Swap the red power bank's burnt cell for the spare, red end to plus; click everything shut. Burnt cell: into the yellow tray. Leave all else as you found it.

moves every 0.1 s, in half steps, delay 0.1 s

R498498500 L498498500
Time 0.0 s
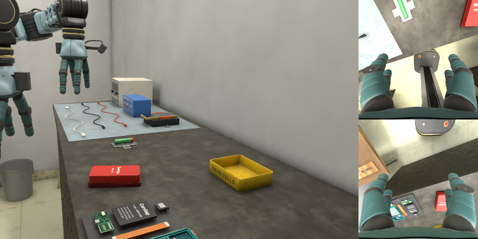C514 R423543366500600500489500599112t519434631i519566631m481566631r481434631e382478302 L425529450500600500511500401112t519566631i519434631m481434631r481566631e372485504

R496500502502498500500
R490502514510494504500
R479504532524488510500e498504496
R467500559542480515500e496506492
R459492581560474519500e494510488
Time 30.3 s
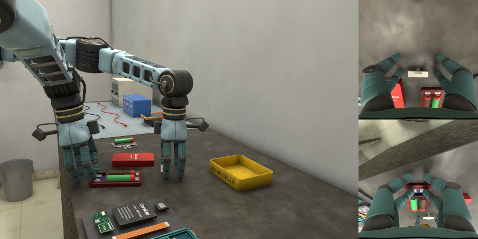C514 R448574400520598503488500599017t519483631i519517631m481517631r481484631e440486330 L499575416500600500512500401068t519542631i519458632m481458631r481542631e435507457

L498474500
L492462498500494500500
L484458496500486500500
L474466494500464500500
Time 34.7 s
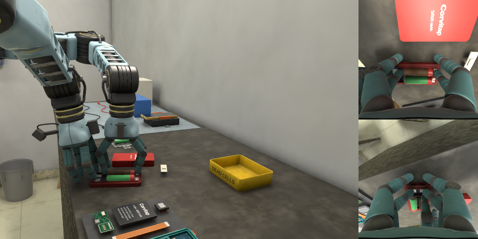C514 R447574400520598503488500599017t519483631i519517631m481517631r481483631e440486330 L467574411500600500599500512056t519536631i519463632m481460631r481541631e428501474

Lt500496499i500507499m500510500r500490500
Rr500495503
Lt500495499i500508498m500512499r500488499
Li500505499m500511499r500489499
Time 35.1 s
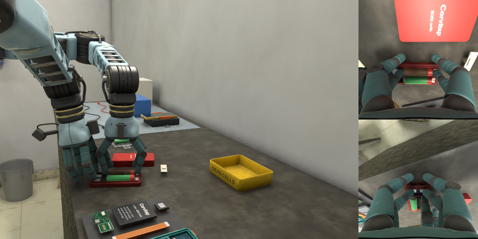C514 R447574400520598503488500599017t519483631i519517631m481517631r481484631e440486330 L467574411500600500599500512046t519532631i519469631m481461631r481539631e428501474

hold
Rr500494502 Lt500503501i500495501m500507500r500493500
Lm500508500r500492500
Lm500509500r500491500
Lm500510499r500489499
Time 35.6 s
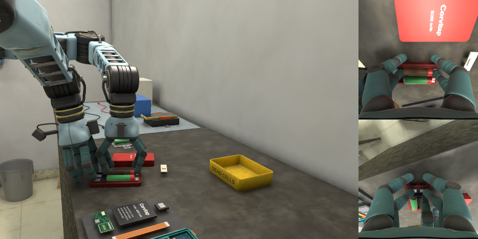C514 R447574400520598502488500599017t519483631i519517631m481517631r481484631e440486331 L467574411500600500599500512046t519532631i519469631m481461631r481539631e428501474

Rm500502501r500493502 Lm500512499r500488499
Lm500513499r500487499
L498504498m500514499r500486499
Lm500515499r500485499
Lm500516499r500484499
Lm500517499r500483499
Lm500518498r500481498
Lm500518498r500480498
Rr500494502 L500506500m500519497r500479497
Lm500520497r500478497
Lm500521497r500477497
Lm500522497r500476496
Lm500523496r500475496
Lm500524496r500474496
Rm500502501 Lr500473495
L500506500500500502500m500525496r500472495
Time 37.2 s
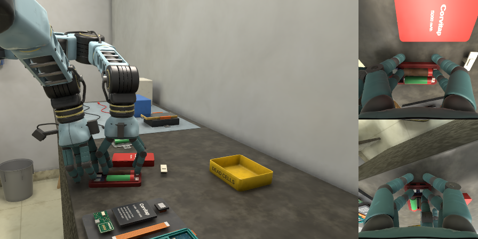C514 R447574400520598503488500599017t519483631i519517631m481517631r481483631e440486330 L467574411500600500599500512049t519533631i519467631m481462631r481539631e428501474

L500504498500500506500m500526495r500471494
L500502498500500508500m500527495r500470494
L500502498500500510500m500528494r500469493
L500500498500500512500r500468493
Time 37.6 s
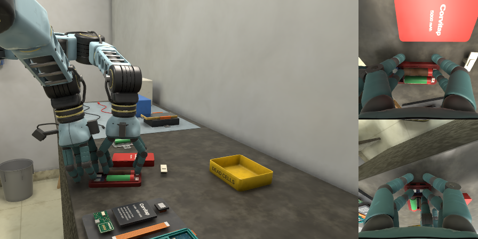C514 R447574400520598503488500599017t519483631i519517631m481517631r481483631e440486330 L467573411497600499599503512049t519533631i519467631m481462631r481539631e429502474

L500500498500500514500m500529494
L500500500498500514500m500530493r500467492
L500500500498502514500r500466492
Rr500495502 L500500500498502514500m500531493r500465491
